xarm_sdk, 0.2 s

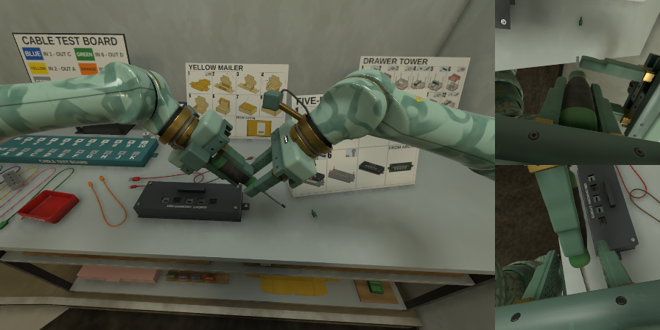R 423 7 206, 0 66 -75, 100 -1 0, 47. L 424 30 218, -2 -70 -71, -1 -71 70, 29. Base. Camera 172 5 475, 74 3 -68, 5 -100 0
right.set_servo_cartesian([423.2, 6.5, 206.4, -179.8, -41.4, 89.4])
right.set_gripper_position(367)
left.set_servo_cartesian([424.0, 30.3, 217.8, 135.5, 0.5, -1.1])
left.set_gripper_position(224)
base.move(0.0, 0.0, 0.0)

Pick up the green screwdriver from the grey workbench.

right.set_servo_cartesian([420.5, -29.3, 232.2, -179.9, -39.4, 89.5])
left.set_servo_cartesian([423.6, 30.2, 219.5, 136.5, -3.9, -5.6])
left.set_gripper_position(147)
base.move(-0.1, 0.0, 0.0)
